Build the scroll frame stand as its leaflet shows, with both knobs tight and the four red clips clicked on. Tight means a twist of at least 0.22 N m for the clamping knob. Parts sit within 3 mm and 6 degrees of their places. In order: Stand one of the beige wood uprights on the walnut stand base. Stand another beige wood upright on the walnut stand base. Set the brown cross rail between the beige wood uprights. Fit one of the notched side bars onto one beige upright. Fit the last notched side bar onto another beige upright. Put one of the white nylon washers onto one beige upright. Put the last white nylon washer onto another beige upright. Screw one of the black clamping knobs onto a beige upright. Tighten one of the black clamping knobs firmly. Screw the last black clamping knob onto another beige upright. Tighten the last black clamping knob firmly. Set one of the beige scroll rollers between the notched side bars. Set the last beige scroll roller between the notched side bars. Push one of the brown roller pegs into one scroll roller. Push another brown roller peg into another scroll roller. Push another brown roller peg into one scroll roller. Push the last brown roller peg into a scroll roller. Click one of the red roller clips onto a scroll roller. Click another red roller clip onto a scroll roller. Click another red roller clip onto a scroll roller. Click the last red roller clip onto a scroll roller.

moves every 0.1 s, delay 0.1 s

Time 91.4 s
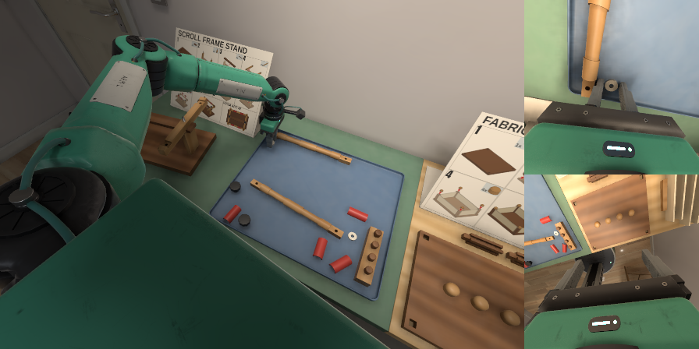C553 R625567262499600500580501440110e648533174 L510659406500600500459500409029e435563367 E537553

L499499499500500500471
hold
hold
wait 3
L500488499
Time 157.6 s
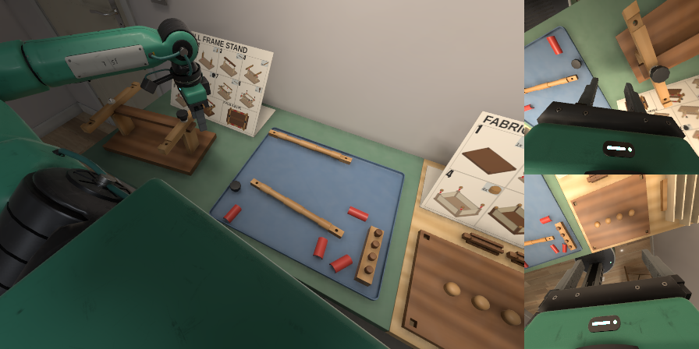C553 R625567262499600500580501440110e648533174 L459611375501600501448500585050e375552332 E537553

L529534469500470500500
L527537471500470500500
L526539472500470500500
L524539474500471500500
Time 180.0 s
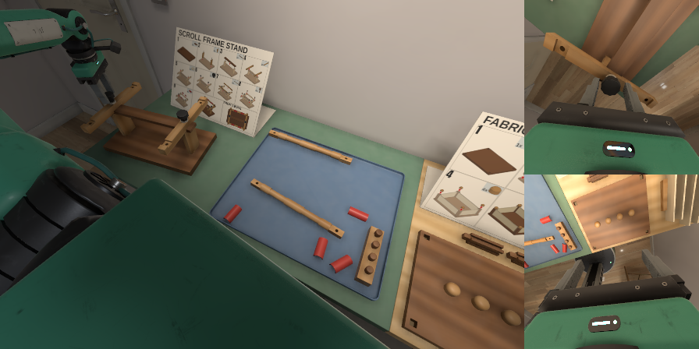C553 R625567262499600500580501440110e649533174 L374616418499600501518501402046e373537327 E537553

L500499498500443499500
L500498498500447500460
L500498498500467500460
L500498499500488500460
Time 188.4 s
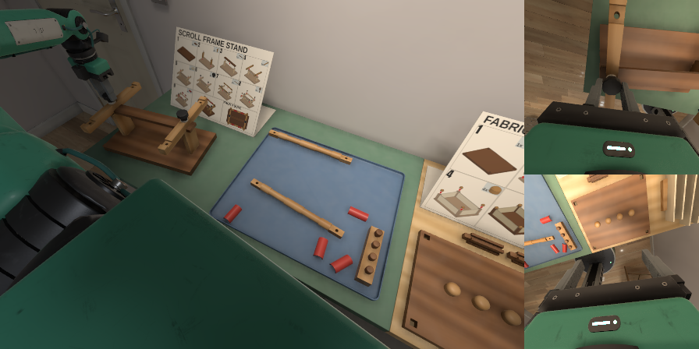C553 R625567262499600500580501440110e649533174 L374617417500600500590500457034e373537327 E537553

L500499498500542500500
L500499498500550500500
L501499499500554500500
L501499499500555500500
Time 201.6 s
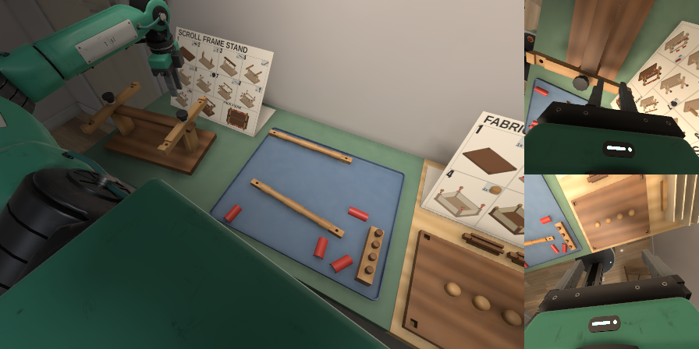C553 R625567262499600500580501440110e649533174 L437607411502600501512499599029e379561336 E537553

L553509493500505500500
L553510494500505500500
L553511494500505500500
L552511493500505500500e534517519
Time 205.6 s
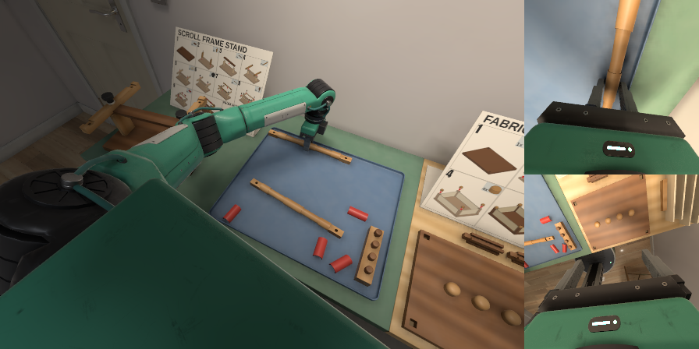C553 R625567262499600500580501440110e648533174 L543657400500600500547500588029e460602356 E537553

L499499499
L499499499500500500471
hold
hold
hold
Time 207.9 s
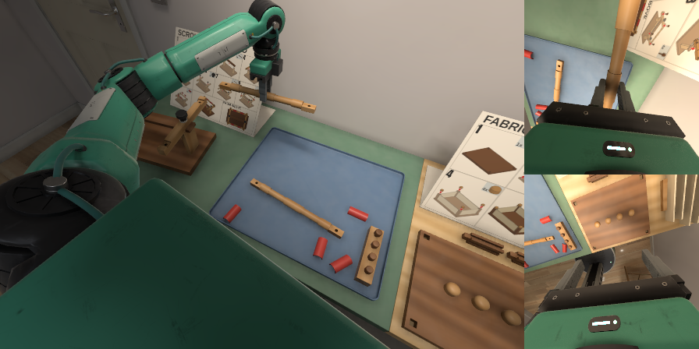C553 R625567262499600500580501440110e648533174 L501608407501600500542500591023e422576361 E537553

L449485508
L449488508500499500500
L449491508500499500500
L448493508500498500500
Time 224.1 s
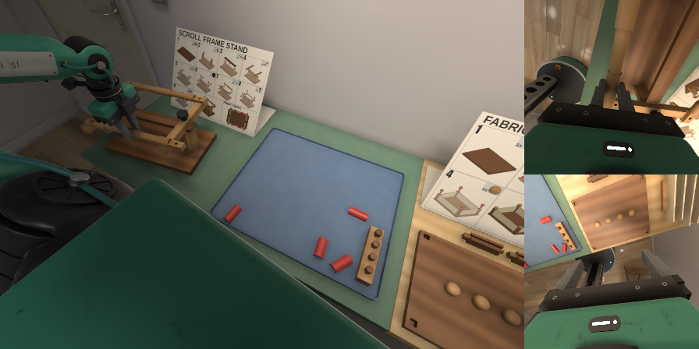C553 R625567262499600500580501440110e649533175 L410615371501600500534499594023e361526299 E537553

L483502513492500502500
L481502514492500503500
L482502513493500503500
L485502511494499503500
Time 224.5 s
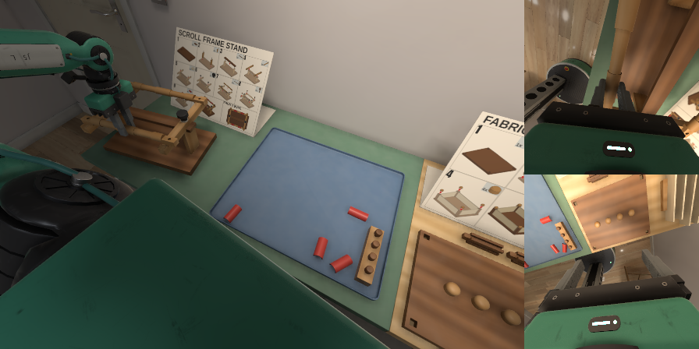C553 R625567262499600500580501440110e649533174 L403616376498599489534511594023e362529305 E537553

L488502509495499502500
L492503505496500502500
L496506502
L499505500
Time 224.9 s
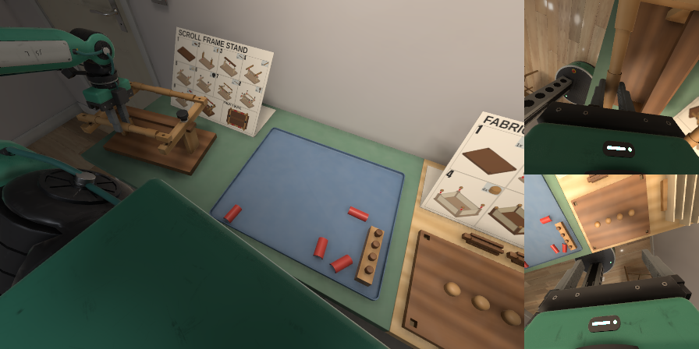C553 R625567262499600500580501440110e649533174 L398618381495598481533520593023e364533311 E537553

hold
L500499498
hold
hold
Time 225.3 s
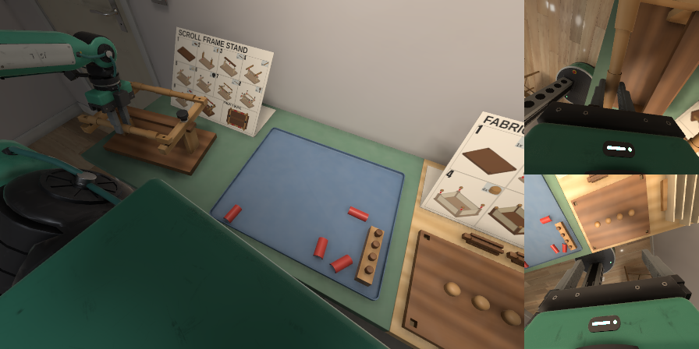C553 R625567262499600500580501440110e649533174 L398619381494598481532520592023e364533312 E537553

hold
hold
L501498498
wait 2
L501499499
hold
L500499499
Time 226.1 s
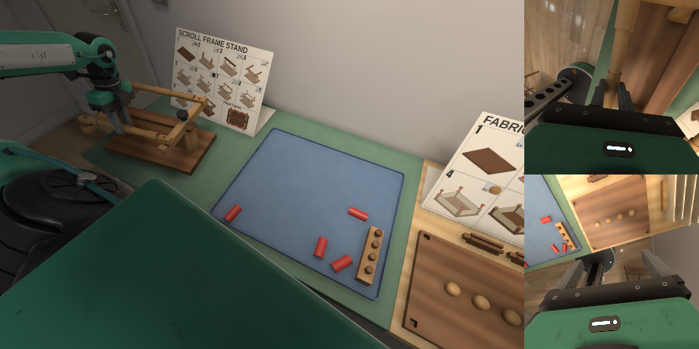C553 R625567262499600500580501440110e649533174 L398619381494598481533520592023e364533312 E537553

L499500499
L499501499
L500502499
hold
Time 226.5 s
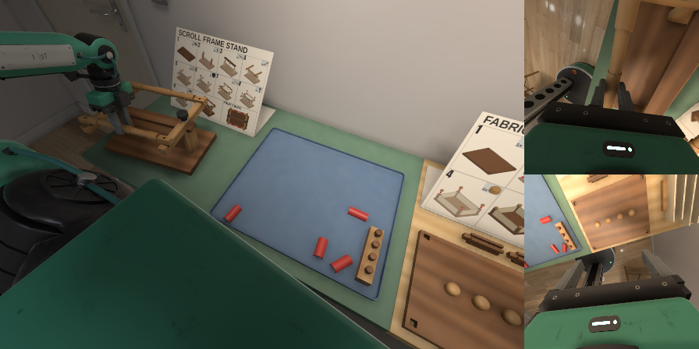C553 R625567262499600500580501440110e649533174 L398620381494598481532520592023e365533312 E537553

L501500501
L501499502
L501499502501501500500
L501498502502500499500
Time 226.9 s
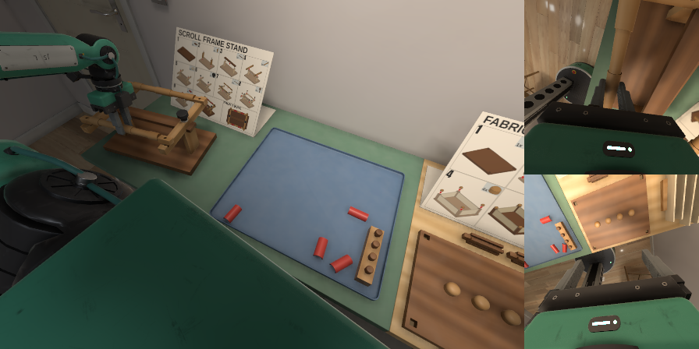C553 R625567262499600500580501440110e649533174 L398621382494598481533520592023e365534313 E537553

L501499501506500498500
L500501499511500496500
L500502498512500496500
L500501498510500496500
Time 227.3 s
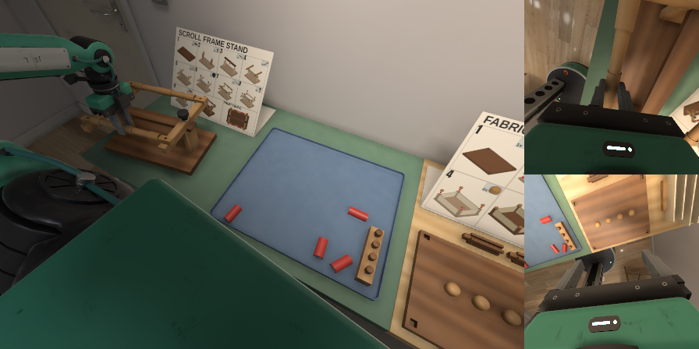C553 R625567262499600500580501440110e649533174 L398621382498600492534508594023e364531309 E537553

L500501497507500497500
L499501497504500498500
hold
hold
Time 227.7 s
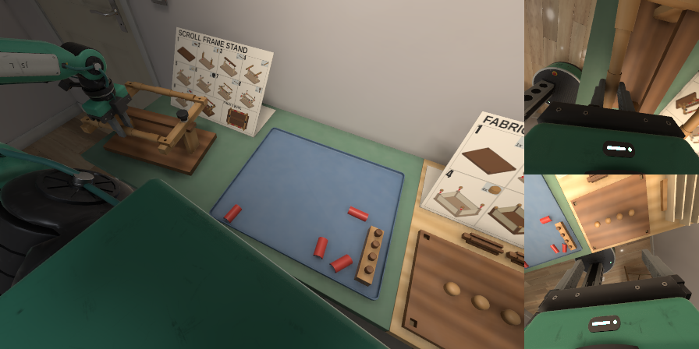C553 R625567262499600500580501440110e649533175 L398622382501600501534499594023e362528304 E537553

hold
L500499499500500500512
hold
L500498499
hold
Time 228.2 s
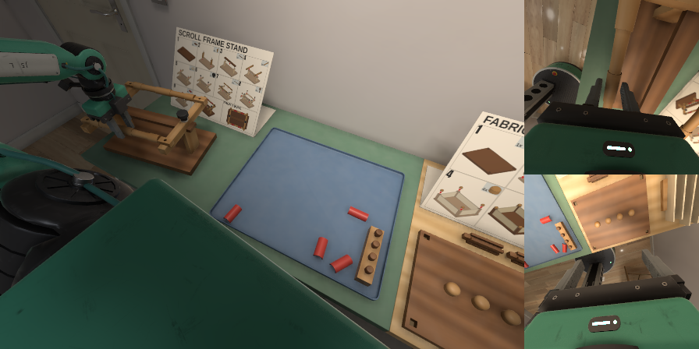C553 R625567262499600500580501440110e649533175 L398622382501600501534499594035e362528304 E537553

hold
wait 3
L500488498e498501495
L501476498500500500497
L504467497500502500500
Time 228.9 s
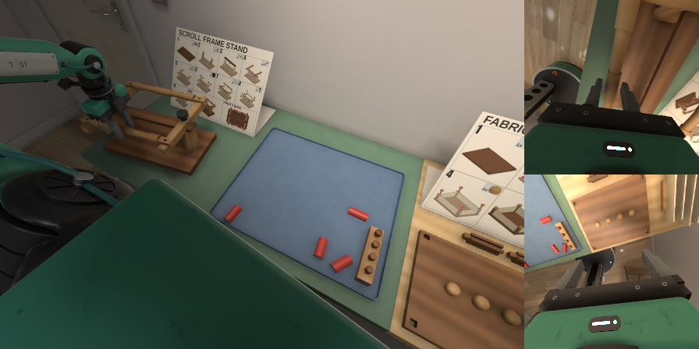C553 R625567262499600500580501440110e649533174 L398620382501600501534499594035e362528303 E537553

L511465495500504500500
L528477491500506500500
L543492486500506500500
L550500483500507500500
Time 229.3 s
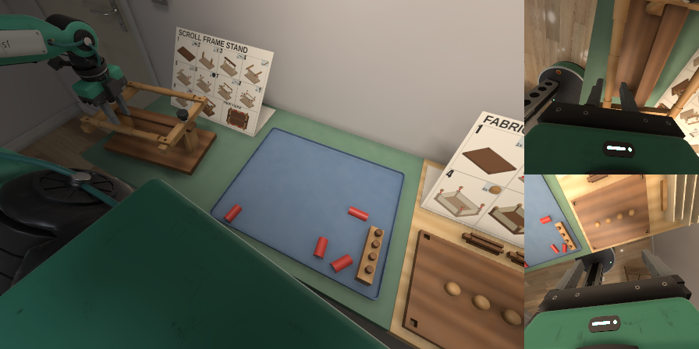C553 R625566262499600500580501440110e649533175 L404607380501600501539499592032e362526300 E537553

L552500483500507500500e503513517
L552500483499506500500
L551500483499506499500
L551501483500507499500
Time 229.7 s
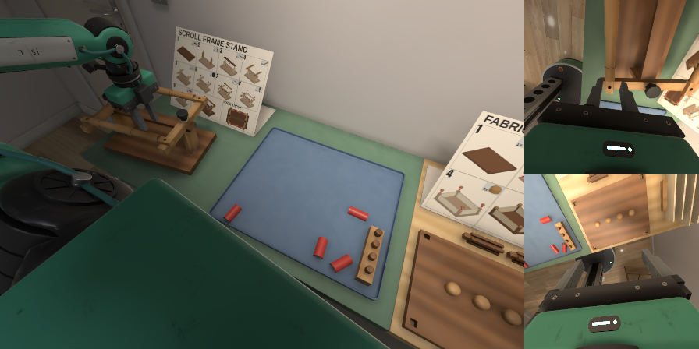C553 R625566262499600500580501440110e649533175 L426607373501600501548499588032e363530307 E537553

L551501483500507500500
L551501482500506500500
L551501482500506500500
L550502481500506500500
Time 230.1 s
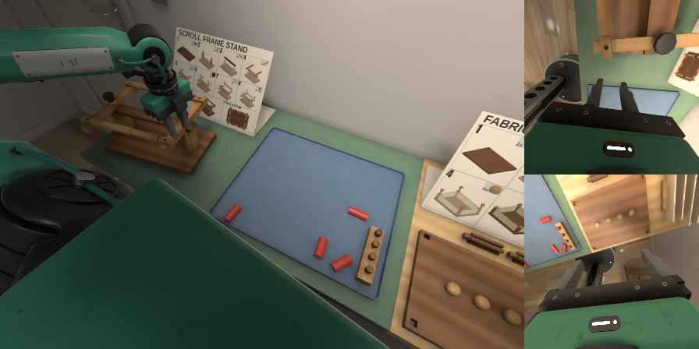C553 R625566262499600500580501440110e649533175 L448608365501600500556499583032e367540320 E537553

L550503480500506499500
L549504478500507499500
L549505477500507500500e538543538
L548506476500506500500e543540536
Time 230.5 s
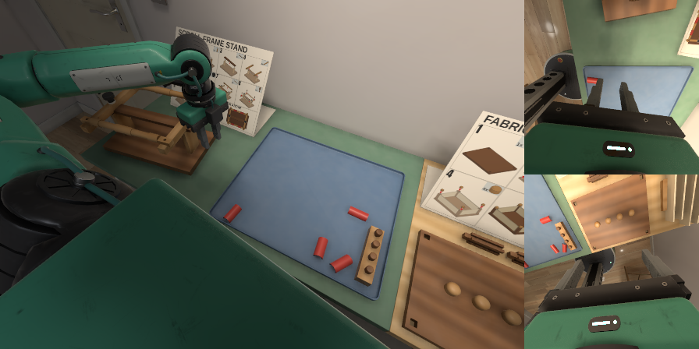C553 R625566262499600500580501440110e649533174 L470610357501600500564499577032e379558336 E537553

L548507476500507500500e549537534
L547507475500507500500e553537530
L547507475500506500500
L547508475500506500500e557525524
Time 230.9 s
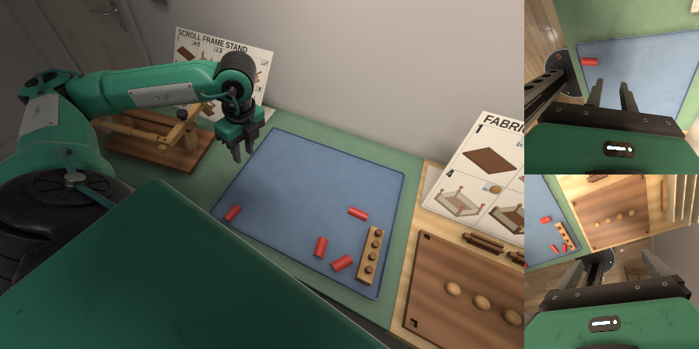C553 R625567262499600500580501440110e648533174 L491613347501600500571499570032e399575351 E537553

L547508475500507500500e558514522
L546508474500507499500e556504519
L545509472500506499500e555498517
L543510472500506500500e555498514
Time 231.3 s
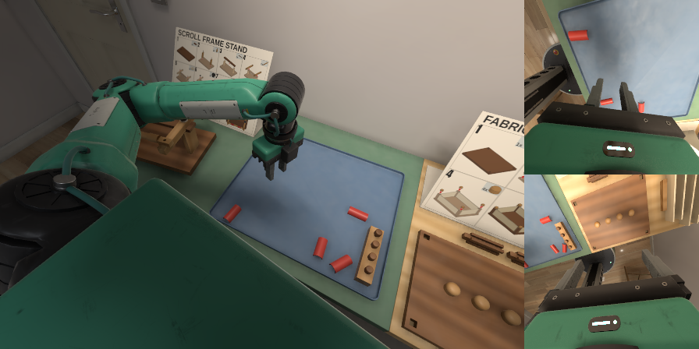C553 R625567262499600500580501440110e648533174 L511617336500600500578500563032e424582360 E537553

L542511471500507500500e557506507
L542512470500507499500e555511502
L542513469500506499500e555502501
L541513470500506499500e555499498
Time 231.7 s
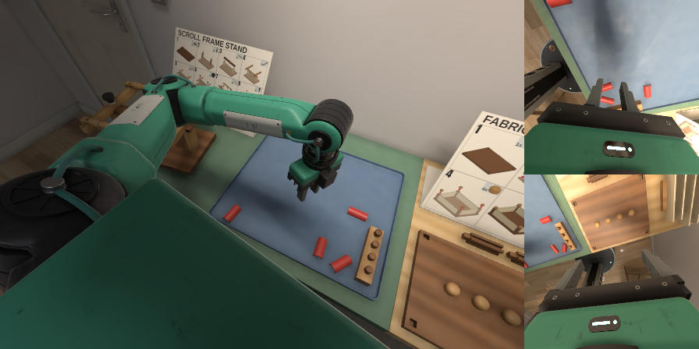C553 R625567262499600500580501440110e648533174 L530622323500600500584500555032e448584364 E537553

L541513470500506500500
L541513470500507500500
L541513470500507499500
L541513470500506499500
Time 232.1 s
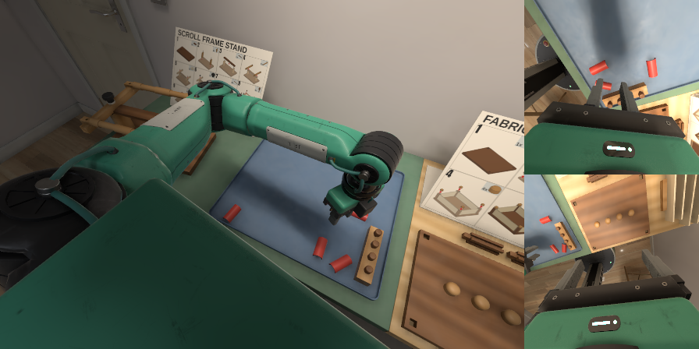C553 R625567262499600500580501440110e648533174 L549628310499600500588500547032e473585361 E537553

L539513471499506499500
L532515476500506499500
L524517482500505499500
L513517490
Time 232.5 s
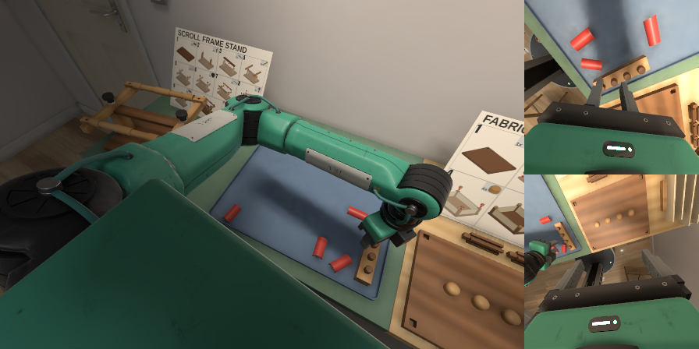C553 R624567262499600500580501440110e648533174 L566634298500600500592500538032e492589353 E537553

L504516496500501499500
L500509499500501499500
hold
hold
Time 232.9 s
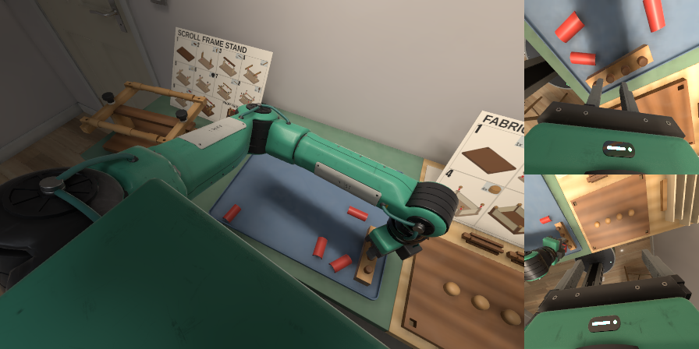C553 R624567262499600500580501440110e648533174 L570641295500600500593500536032e495592350 E537553

hold
hold
L498500500
L497500500
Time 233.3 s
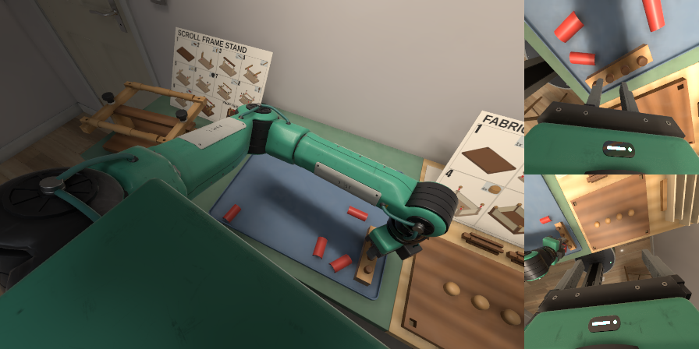C553 R624567262499600500580501440110e648533174 L570641295500600500594500535032e495592350 E537553

hold
hold
hold
L498506500
L498512500
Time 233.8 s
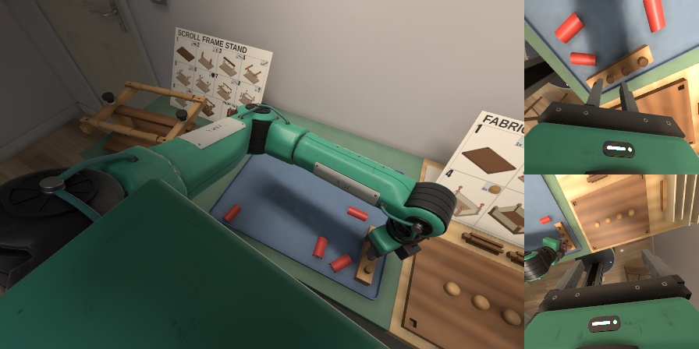C553 R624567262499600500580501440110e648533174 L569641295500600500594500535032e495592351 E537553

L498514500
L498513500
L497511500
L498508499
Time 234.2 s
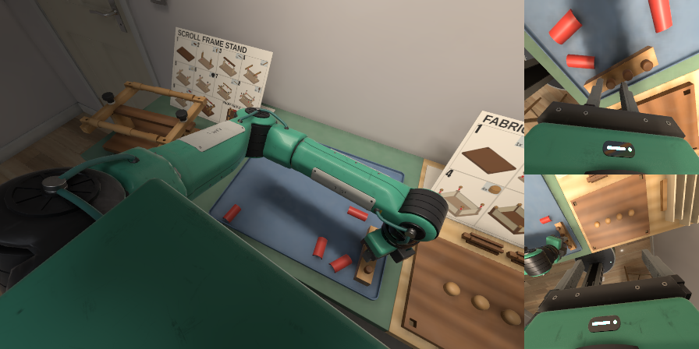C553 R624567262499600500580501440110e648533174 L569647295500600500593500536032e494594350 E537553

hold
hold
L498499500500500500468
hold
